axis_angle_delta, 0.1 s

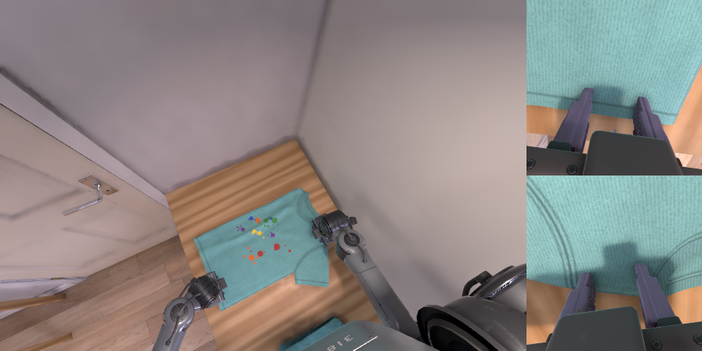R 232 -275 20, 0 0 -100, 100 0 0, 47. L 225 152 19, 0 0 -100, -100 0 0, 47. Base. Camera 211 -24 959, 33 -16 -93, -43 -90 0

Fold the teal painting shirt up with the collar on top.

right position: -0.1 0.0 -0.3
left position: 0.0 0.0 -0.2
